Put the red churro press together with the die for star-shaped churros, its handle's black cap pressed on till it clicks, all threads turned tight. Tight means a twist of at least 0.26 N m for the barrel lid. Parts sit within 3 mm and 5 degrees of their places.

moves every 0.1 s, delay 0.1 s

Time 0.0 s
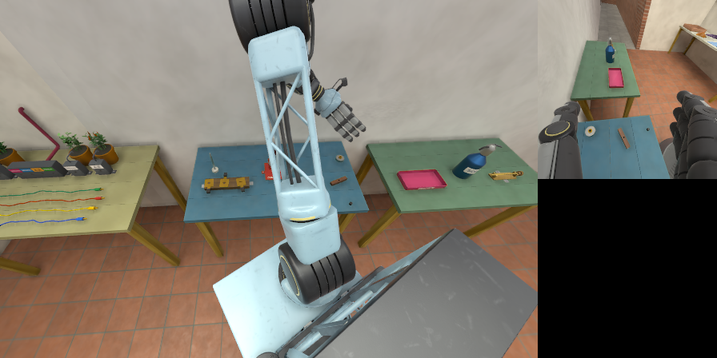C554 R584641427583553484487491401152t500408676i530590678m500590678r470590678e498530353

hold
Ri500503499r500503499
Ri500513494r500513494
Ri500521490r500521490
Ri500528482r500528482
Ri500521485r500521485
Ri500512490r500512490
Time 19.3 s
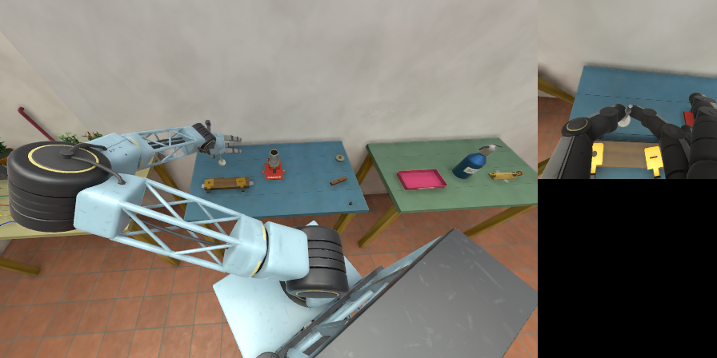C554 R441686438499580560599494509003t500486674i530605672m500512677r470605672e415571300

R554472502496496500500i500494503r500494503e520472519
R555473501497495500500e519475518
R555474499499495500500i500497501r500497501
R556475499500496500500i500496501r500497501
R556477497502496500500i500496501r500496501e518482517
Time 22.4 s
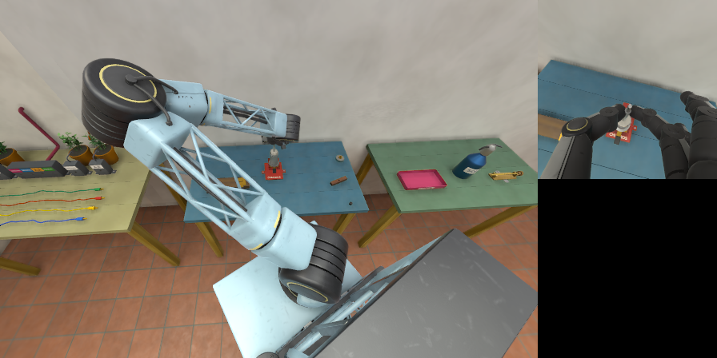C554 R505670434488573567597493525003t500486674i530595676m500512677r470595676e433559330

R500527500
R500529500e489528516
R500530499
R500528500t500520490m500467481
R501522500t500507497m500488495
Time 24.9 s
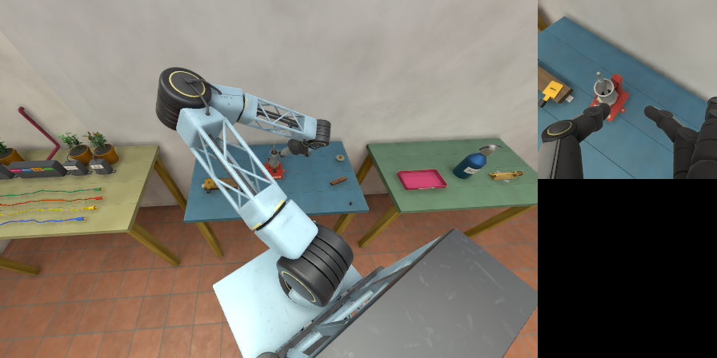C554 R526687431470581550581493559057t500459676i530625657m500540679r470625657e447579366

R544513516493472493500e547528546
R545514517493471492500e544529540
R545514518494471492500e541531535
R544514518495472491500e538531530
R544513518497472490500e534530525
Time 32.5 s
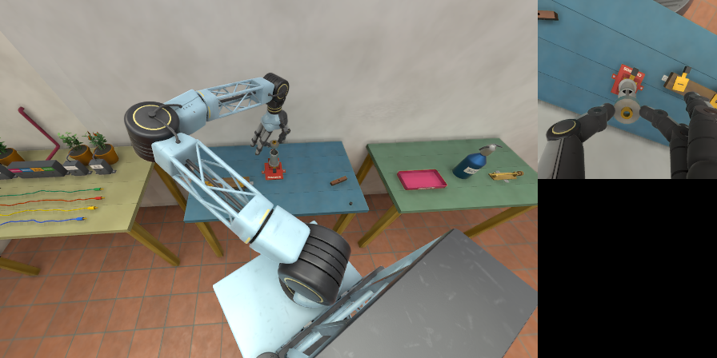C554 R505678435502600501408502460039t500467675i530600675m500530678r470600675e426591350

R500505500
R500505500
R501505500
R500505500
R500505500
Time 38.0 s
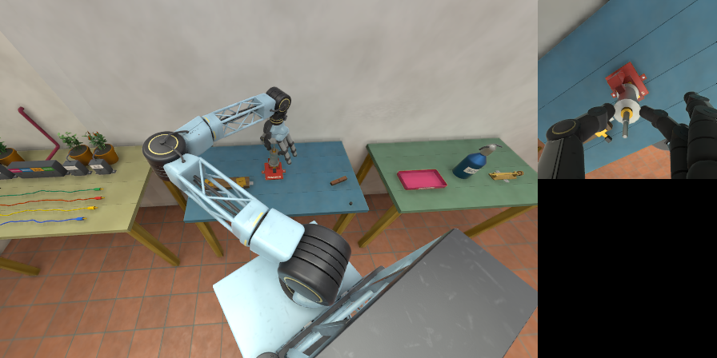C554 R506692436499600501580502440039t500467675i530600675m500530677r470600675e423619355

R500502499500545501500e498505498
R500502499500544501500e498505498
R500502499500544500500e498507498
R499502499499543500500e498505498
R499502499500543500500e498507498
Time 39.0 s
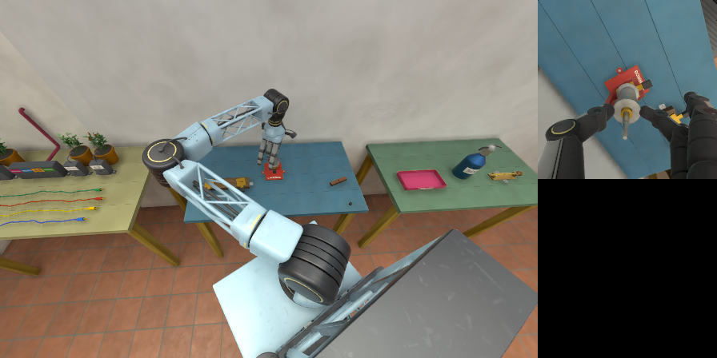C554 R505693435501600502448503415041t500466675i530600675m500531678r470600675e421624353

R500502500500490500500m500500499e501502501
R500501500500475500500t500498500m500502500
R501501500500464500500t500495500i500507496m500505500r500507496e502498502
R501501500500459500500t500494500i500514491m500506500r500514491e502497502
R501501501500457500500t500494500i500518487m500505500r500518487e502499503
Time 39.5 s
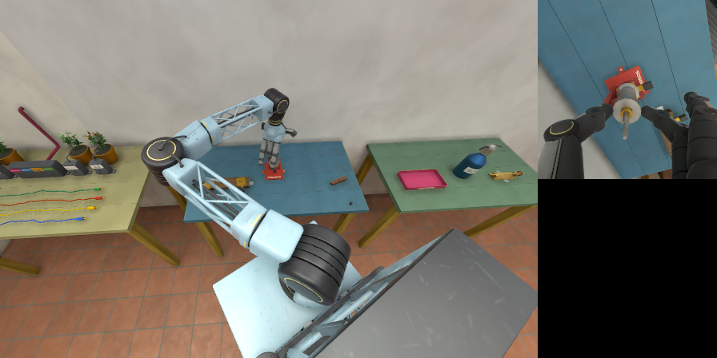C554 R505692436500600502474502404049t500462675i530603673m500535678r470603673e421622354

R500499501500456500500t500498500i500517488m500502500r500517488
R501500501500457500500t500500501i500512490r500512490e502497503
R500501501500457500500i500508494r500508494
R500501500500456499500e501499501
R500499501500455500500t500501500i500502498r500502498e501496501
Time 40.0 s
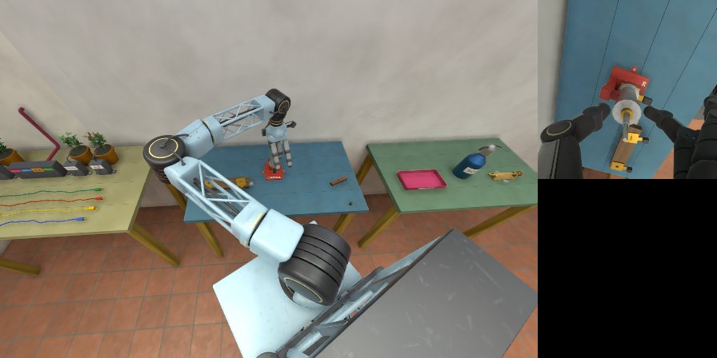C554 R506694436499600502540502408055t500459676i530622659m500538678r470622659e422621355

R500500500500455500500e501498501
R499500501500455500500i500501499r500501499e501497501
R499500500500456500500i500503497r500503497
R499500501500456500500i500503497r500503497e501496501
R500500501500455500500i500504496r500504496e500498500
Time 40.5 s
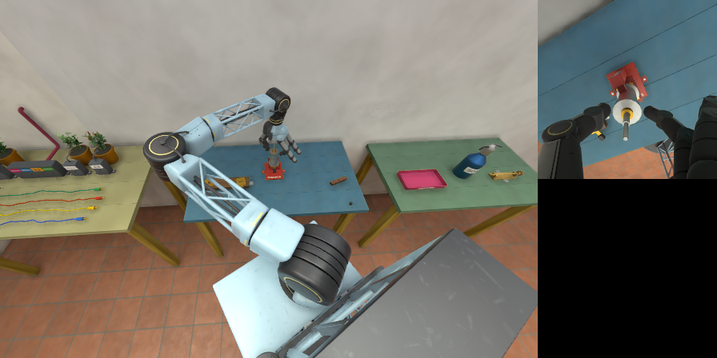C554 R505693436499600500593501464055t500460676i530621660m500538678r470621660e423619355

R500500500500455499500i500503497
R499500500500456500500i500503497r500505496e500497500
R500500500500456500500
R500501500500455500500r500504496e500496499
R499500499501455500500i500503497r500501499e499495497
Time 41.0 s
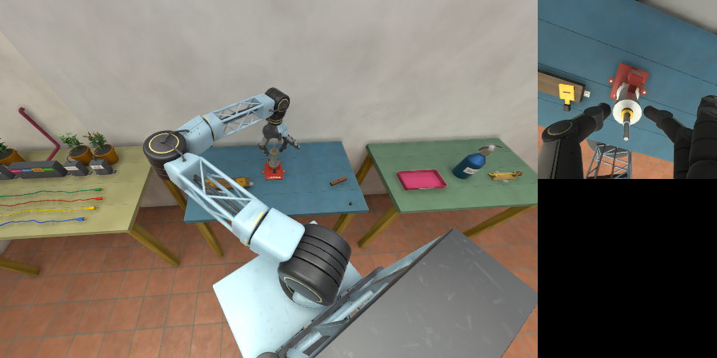C554 R505694436499600499592501540054t500460676i530619662m500538678r470623658e423618356

R499500499501455500500i500503497e499498498
R499499500500456500500i500503497
R500500500500456500500i500503497e500494499
R500500499500455500500e500496499
R500500499500455499500
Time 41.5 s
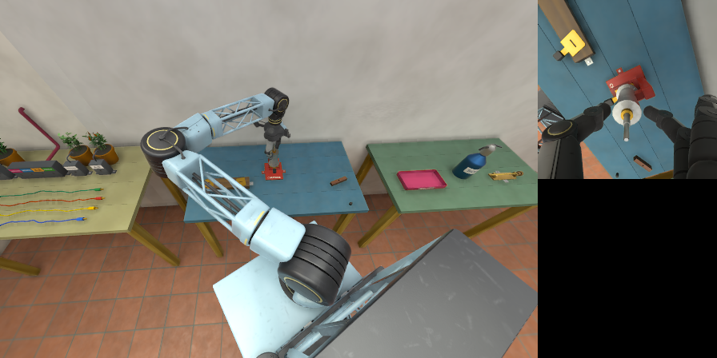C554 R505693436500600499529501596054t500460676i530616664m500538678r470625657e423614355

R500500499500456500500e500495499
R500500499500456500500i500506495
R500500499501457500500e500494498
R500500500501457500500e500493498
R501500499500457500500i500505496e501495500
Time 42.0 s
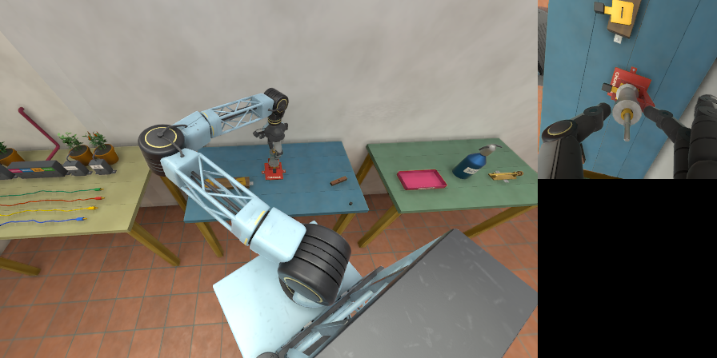C554 R505693436501600500460501592054t500460676i530617664m500538678r470624657e423611354

R500500500500457500500i500505496
R500500499500457500500i500505496e501492499
R501500499500457500500i500504496
R501500500500457500500i500503497e502492500
R501500500500457500500e502492500
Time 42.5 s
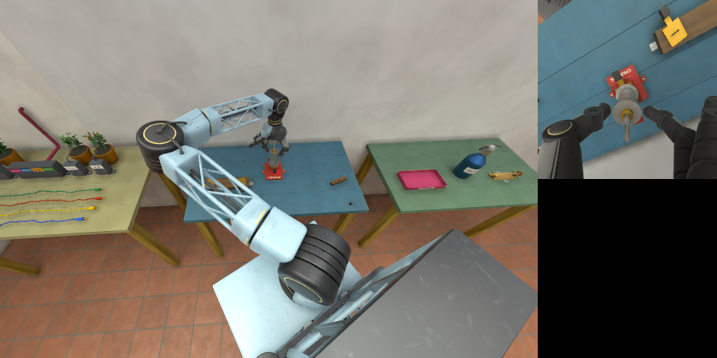C554 R505694435501600500408501540054t500460676i530623659m500538678r470624657e424607354

R501501500500457500500e501495500
R500500500500459500500t500504500m500497501
R501499501500462500500t500505500m500494501e503491501
R500499500500472500500t500505500m500491500
R501501500500486500500t500505500m500495500
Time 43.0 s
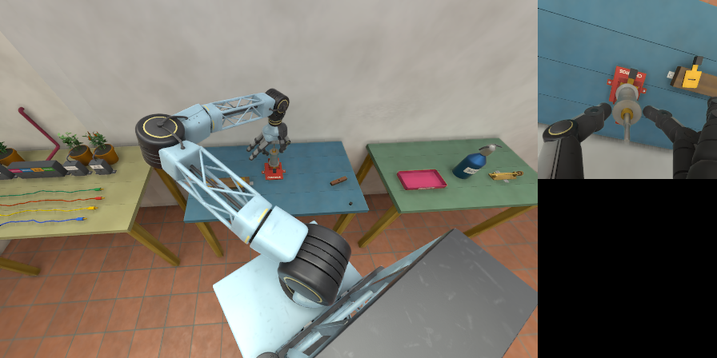C554 R505694436500600500407500463048t500463676i530624657m500535678r470624657e425602354

R500500500500496500500t500501500m500499500
Rt500512497i500497503m500483495r500497502
R500500500t500523493i500493506m500465487r500494505
R500500500500503500500t500532488m500453478r500493506
R500500500500514500500t500530488i500492506m500455479r500492506e498506500
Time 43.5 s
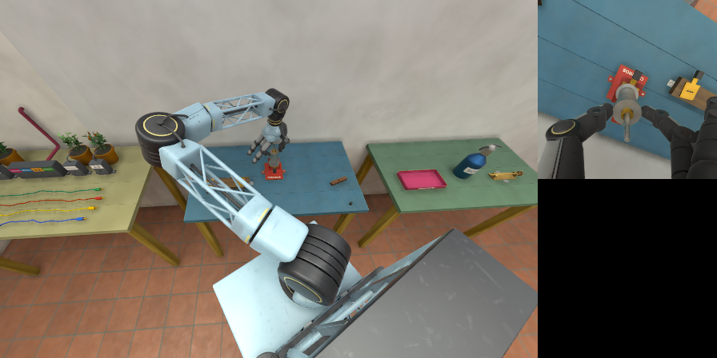C554 R505694436500600500410500457042t500466676i530621660m500531678r470621660e425602354

R500500500500527500500t500530489i500492506m500456480r500492506
R500500500500537500500t500528490i500492506m500458481r500492506e497511500
R500500499500542500500t500527490i500492505m500459482r500492505
R499500500500544500500t500526491i500492505m500459483r500492505e497510499
R499500500500545500500i500492505m500460483r500492505e497509499
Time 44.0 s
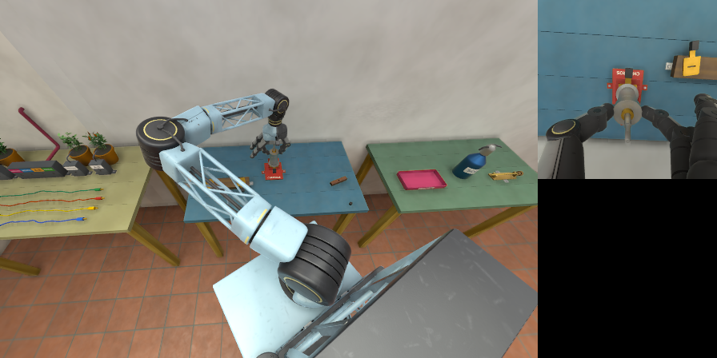C554 R505694435500600500401500510041t500467675i530609669m500531678r470609669e424606354

R499500500500545500500i500492505r500492505e497510499
R499500500500545500500i500492504r500492505e498509500
R500500500500545500500e498509500
R500500500500544500500e498509500
R500500500500544500500i500496502r500499500e499509501
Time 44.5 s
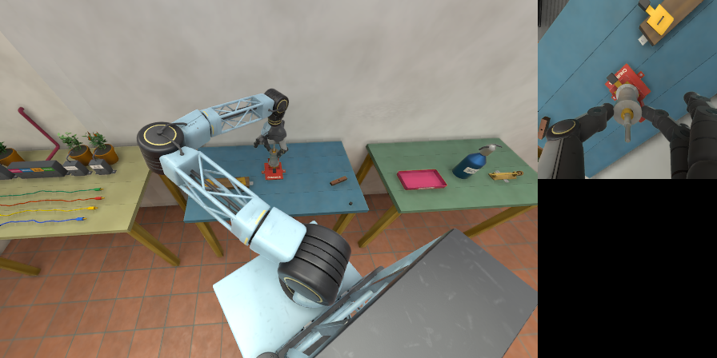C554 R505694436501600500431500573041t500467675i530599675m500531678r470599675e423610354

R499500500500543500500
R499500500500543500500e499506500
R500500500500543500500r500498500e499506500
R500500501500543501500e499509501
R500500501500544501500r500497501
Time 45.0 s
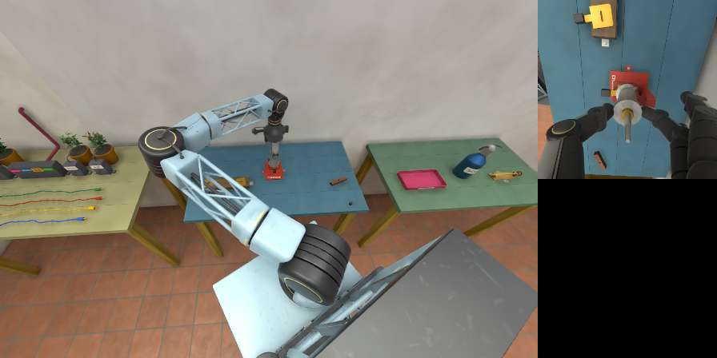C554 R505694436501600500500500600041t500467675i530595677m500531678r470597675e422613354

R500500501500544500500e499506500
R500500501500545500500e499507500
R500500500500545500500e499507500
R500500501500545500500e500505501
R500500501500545500500e500505501
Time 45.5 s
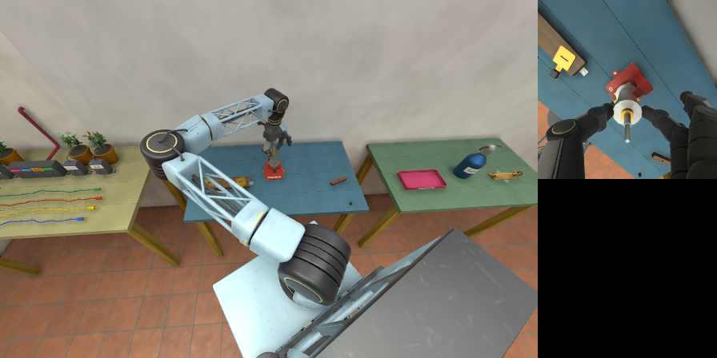C554 R505694436500600500576500565041t500467675i530595677m500531678r470595676e422617354

R500500500500545500500e500506501
R500500500500544500500e500506501
R500500500500544500500e500506501
R501500500500545500500e500505501
R501500500500545500500e500505501
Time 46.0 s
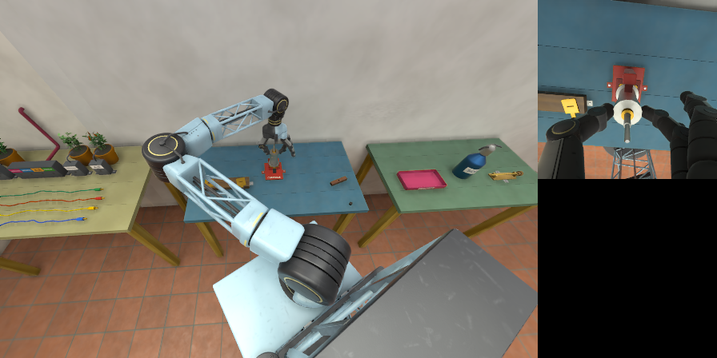C554 R505694436501600500600499493041t500467675i530595677m500531678r470595676e422620355

R501500500500545500500
R501500500500545500500e500502500
R500500500500545500500e500504500
R500500500500544500500e500508501
R501500500500544500500
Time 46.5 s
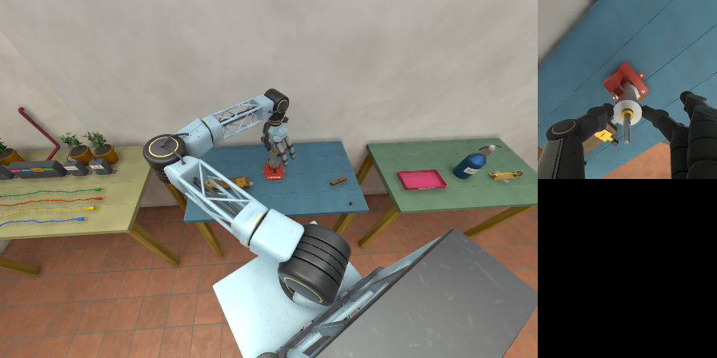C554 R505694436501600500571499430041t500467675i530595677m500531678r470595676e422621355

R501500500500545500500e500502500
R500500499500545500500e500505500
R500500500500545500500
R500500500500545500500e499502499
R500500499500544500500t500519494m500469489e499503499
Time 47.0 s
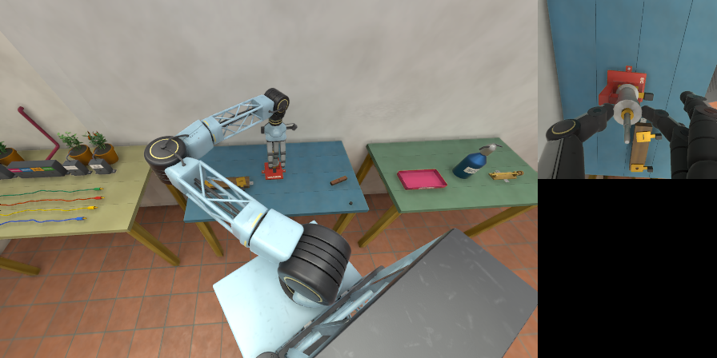C554 R506694436500600500501500400041t500467675i530595677m500531678r470595676e422623355

R500500499500541500500t500507498m500489497e499504499
R500500499500535500500t500499500m500500501
R500500500500522500500m500501500e499503499
R500500500500506500500
R501500500500488500500t500500499m500500499
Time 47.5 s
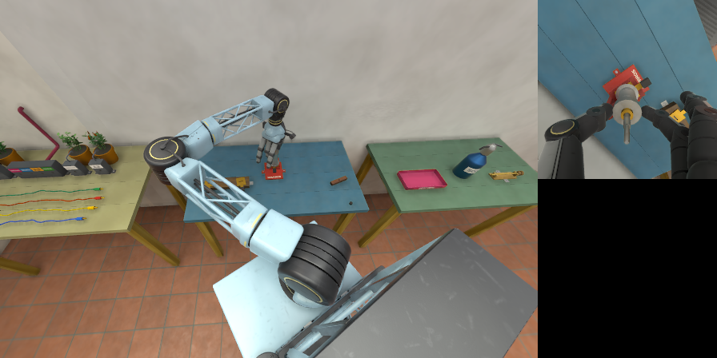C554 R505693436500600500441500420046t500464676i530595677m500533678r470595676e422624355

R501500500500474500500t500498500m500502500e500498500
R500500500500464500500t500496500m500504500e500499500
R500500501500458500500t500496500m500504500e500499500
R500500501500456500500t500497500m500502500e500496500
R500500501500456500500t500499500i500511494m500501500r500511494e500496500
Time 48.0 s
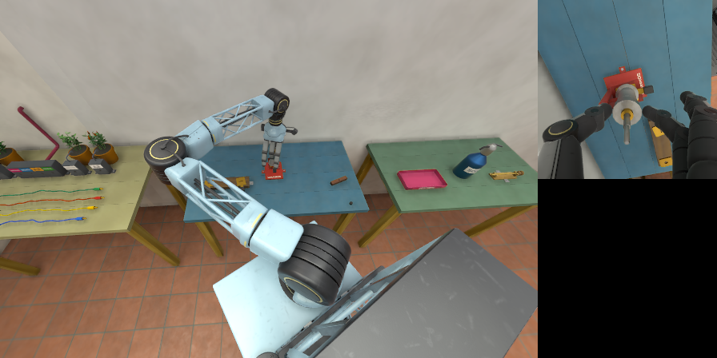C554 R506694436500600500482500402051t500462675i530595677m500536678r470595676e422623355

R500499500500456500500i500517491r500517491e500497500
R500500500500455500500i500517490r500517491e500499500
R500500500500455500500i500516489r500516490
R499500501500456500500i500513490r500514489e500495499
R499500500500456500500i500512491r500511491e500496499
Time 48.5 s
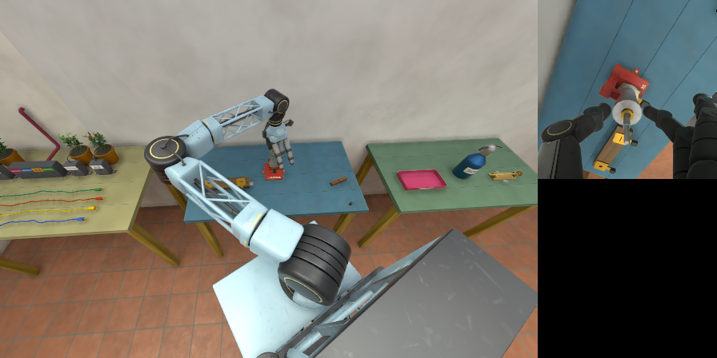C554 R506695436501600500557499418053t500461675i530612667m500537678r470612667e422622355

R500500500500456500500r500508494e500500500
R500499500500456500500i500504497e500497500
R500500500500456500500e500498500
R499501500500456500500
R499500500500456500500e500495499
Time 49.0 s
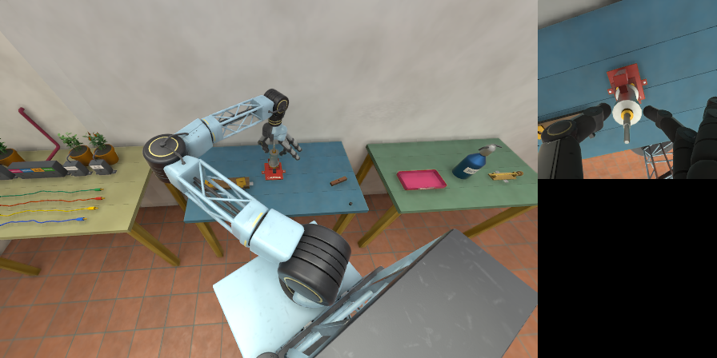C554 R505695436501600500599499488053t500461675i530624658m500537678r470625657e422620355

R500499500500456500500i500501499e500495499
R500499500500456500500e500496499
R499499500500456501500e500494499
R499500499500456501500e500497500
R500500499500456500500
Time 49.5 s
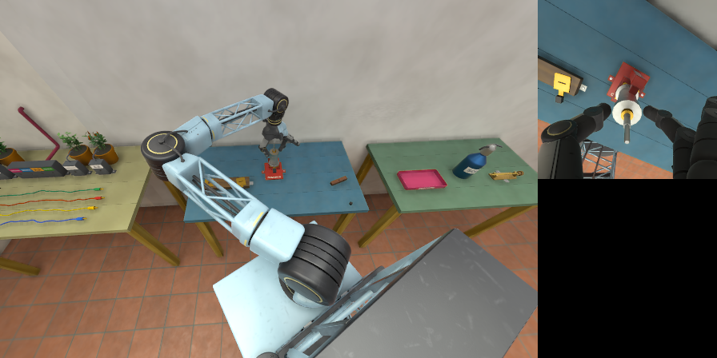C554 R505694436500600500579500561053t500461675i530623658m500537678r470624657e422617355

R500500499500456500500e500494499
R500501499500456500500e500496499
R500500500500456500500
R500499500500456500500e500494499
R500499499500456500500
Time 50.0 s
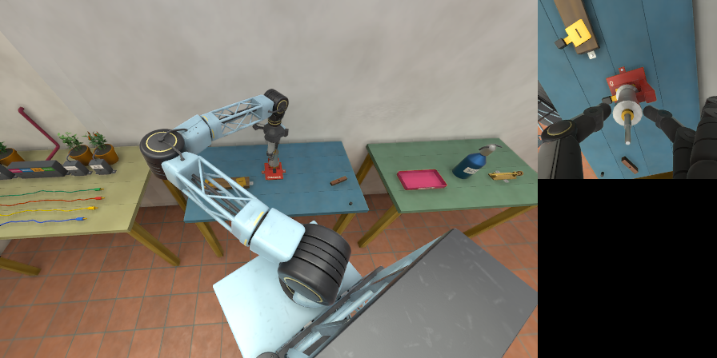C554 R505695436500600500514500599053t500461675i530623658m500537678r470624657e423614354

R500501499500456500500e500496499
R500500499500456500500
R501500500500456500500e501495500
R501499500500456500500e501494500
R501500500500456500500e501494500
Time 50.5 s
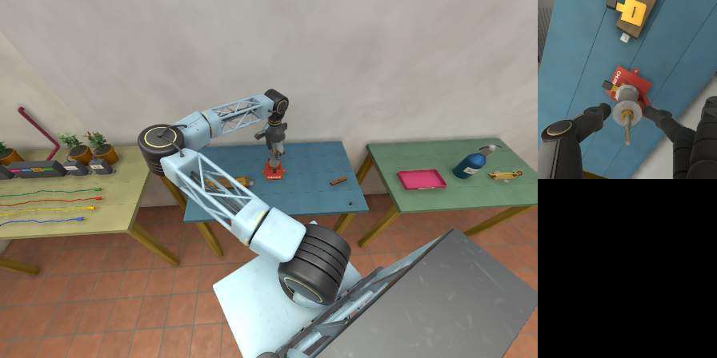C554 R505694436500600500441500580053t500461675i530623658m500537678r470624657e423611354

R500500499500456500500e501491499
R501500499500456500500e501492499
R501500500500456500500e501494500
R501500500500458500500t500503501m500496500
R500500500500462500500t500506501m500495500e502491500
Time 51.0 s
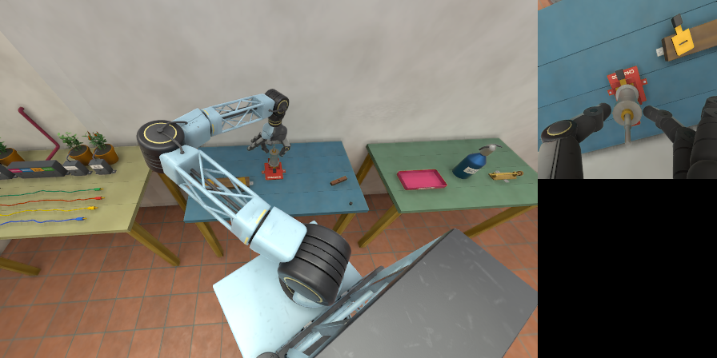C554 R505694435500600500403500523053t500461675i530623658m500537678r470624657e424608354

R500499500500472500500t500504500m500495500
Rt500505500m500495500
Rt500501500m500499500
R500500500500500500500t500512497i500499500m500482495r500497502
Rt500524492i500496503m500465486r500494505
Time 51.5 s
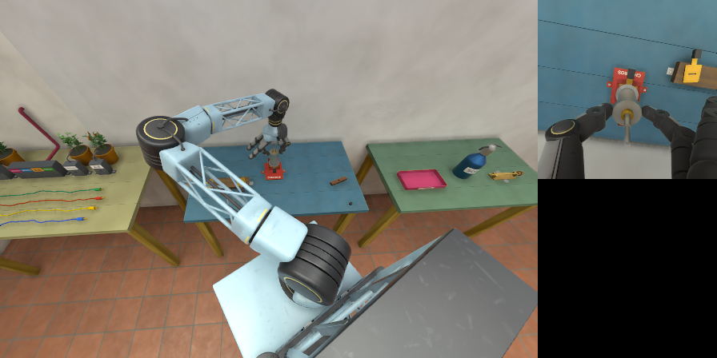C554 R505694435500600500401500484046t500464676i530623658m500533678r470624657e425605354

Rt500533487i500493506m500454478r500493506
R500499500500502500500t500531488i500493505m500456479r500492506
R500499501500513500500i500494504m500456480r500492506e498507500
R499499501500526500500t500530489i500495504r500492506
R499499501500537499500i500492505r500492505e497509499
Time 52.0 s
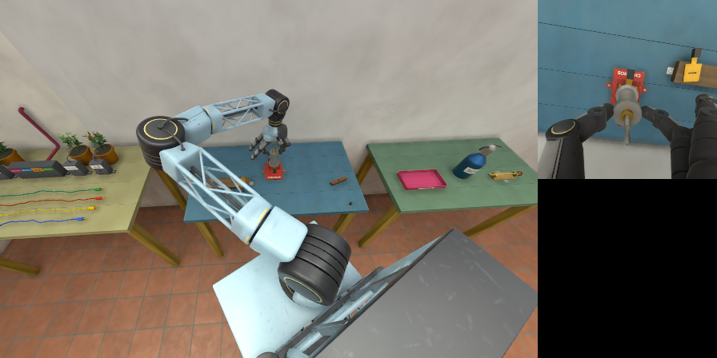C554 R505695435500600500400500495041t500466675i530611668m500531677r470614666e424606354

R499499501500542500500i500492505r500492505e497509499
R499499501500543500500i500495503m500457481r500492505
R500499501500544500500i500496502r500492505e498509500
R500499501500544499500i500496502r500492504
R500499501500544499500e498510500
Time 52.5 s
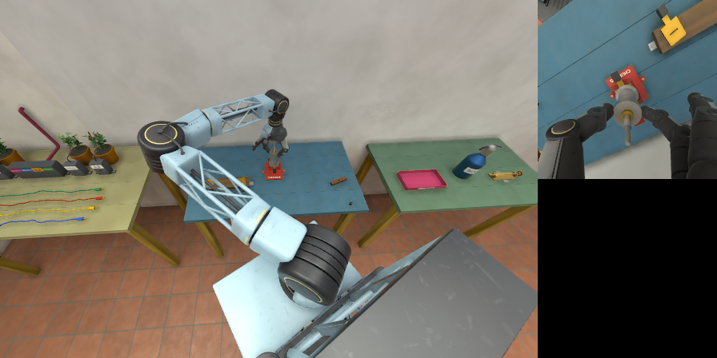C554 R505695435500600500417500556041t500466675i530604672m500531677r470604672e423610354

R500499501500544500500i500496502
R500499501500544500500i500496502r500496502e499507500
R501499501500544500500e499507500
R501499501500543500500e498510500
R501499500500543500500
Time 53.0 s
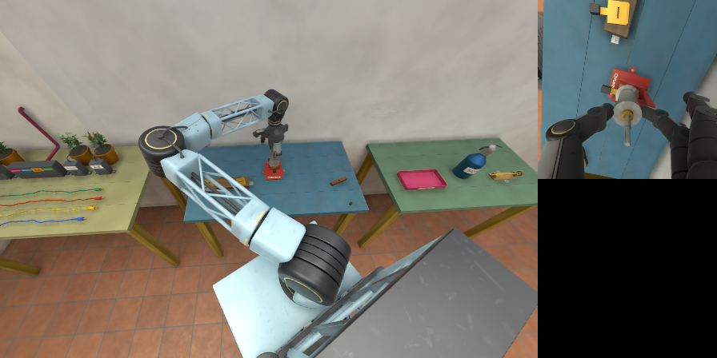C554 R505694436500600500486500599041t500466675i530598675m500531677r470595676e423614354

R501499500500543500500t500529490i500498500e499506500
R501499500500544500500
R501499500499544500500e500506501
R501499500499543500500i500498501e500505501
R501499500500543500500e500507501
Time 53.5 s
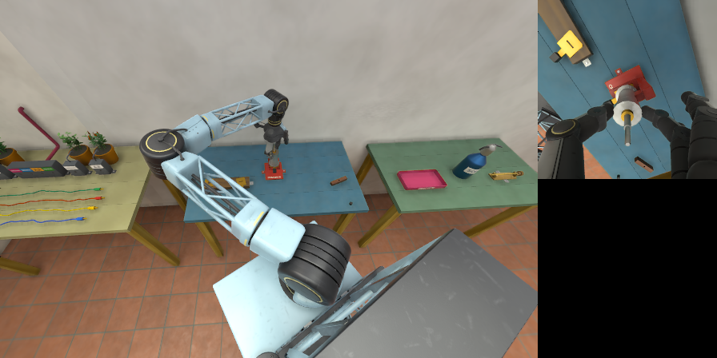C554 R505695436500600500558500581041t500467675i530596675m500531677r470594677e422617354

R501499499500543500500e500505501
R501499499500543500500e500505501
R501499499499542500500e500505501
R501499499500541500500
R501499499500534500500e500502500
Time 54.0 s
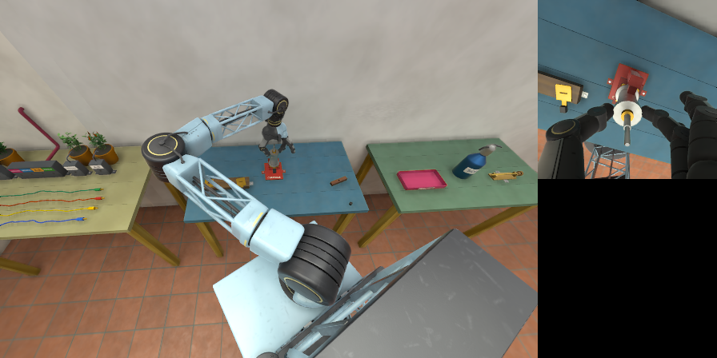C554 R505695436501600500596499527041t500467675i530594676m500531677r470594677e422619354

R501499499500526500500
R500499499500521501500e500504501
R500499499500520501500
R500499499500519500500
R500499499500519500500e500502500
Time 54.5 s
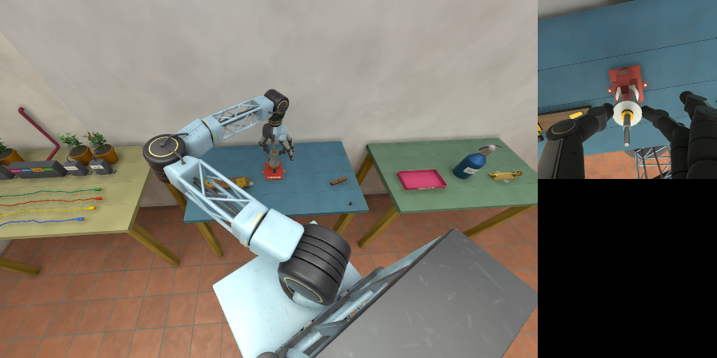C554 R505695436501600500597500476041t500466675i530594677m500531677r470594677e422621355

R500499499500519500500
R500499499500520501500
R500499499500520501500e500500500
R500499499500520500500
R499499499500519500500e499503499
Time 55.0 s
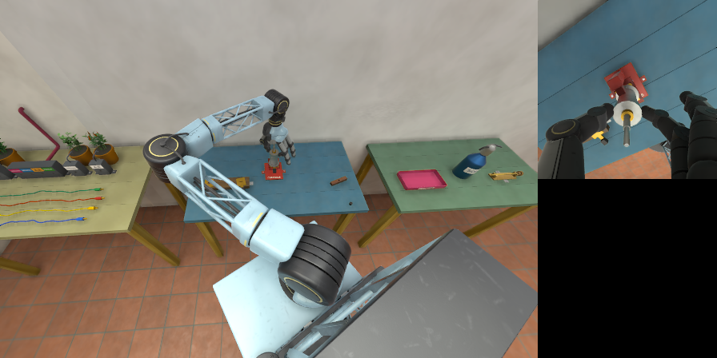C554 R505695436500600500585500448041t500466675i530594677m500531677r470594677e422621355

R500499499500519501500
R500499499500520501500e500501500
R499499499500520500500
R499499499500520500500e499502499
R499499499500519500500
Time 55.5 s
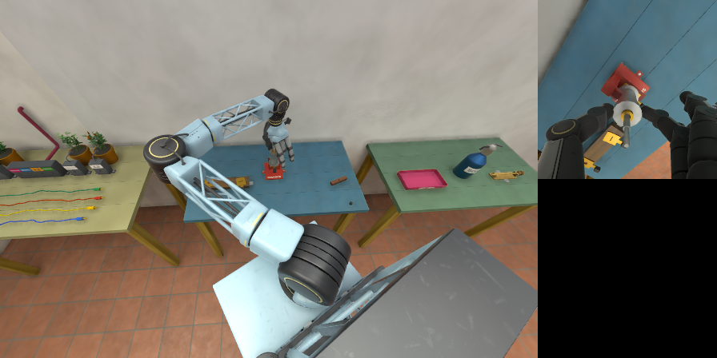C554 R506694436501600500559500419041t500467675i530594677m500531677r470594677e422621355

R499499499500519501500e500501500
R499499499500520501500
R499499499500520501500e500501500
R499499499500520500500
R499499499500516500500
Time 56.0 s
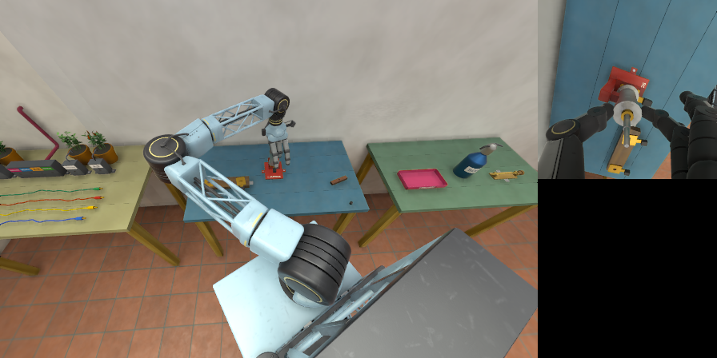C554 R506694436500600500529500404041t500466675i530594677m500531677r470594677e422622355

R499499500500511500500e499501499
R500500500500497500500
hold
hold
hold
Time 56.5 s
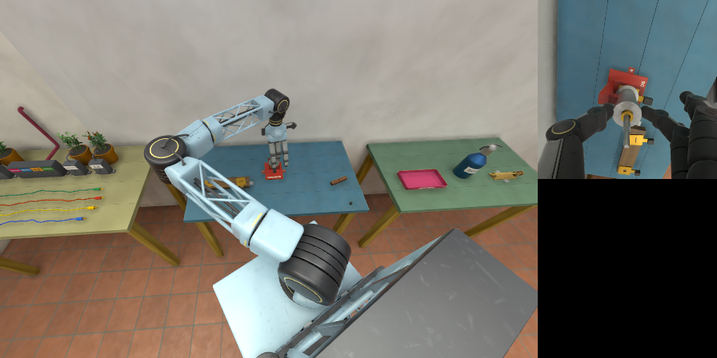C554 R506694436501600500524499403041t500467675i530594677m500531677r470594677e422622355

hold
R499500499500502500500
R499500499500503500500
R499500499500504500500m500458482
R499500500500505501500
R500500500500499500500t500528490
